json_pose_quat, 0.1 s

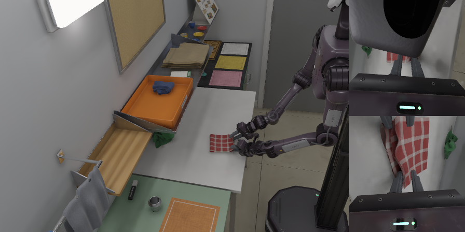R 526 -52 31, 77 3 -64, 64 8 76, 20. L 504 52 35, 71 -45 -54, -64 -9 -77, 20. Base. Camera 370 1442 1324, 27 -76 -59, -96 -27 -8
{"right": {"position": [0.526, -0.052, 0.031], "rotation": [0.300, 0.608, 0.672, 0.297], "gripper": 0.020}, "left": {"position": [0.504, 0.052, 0.035], "rotation": [0.136, -0.575, 0.663, -0.460], "gripper": 0.020}, "base": [0.000, 0.000, 0.000]}

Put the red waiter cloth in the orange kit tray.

{"right": {"position": [0.508, -0.053, 0.035], "rotation": [0.301, 0.608, 0.671, 0.298]}, "left": {"position": [0.492, 0.059, 0.037], "rotation": [0.137, -0.575, 0.662, -0.461]}}
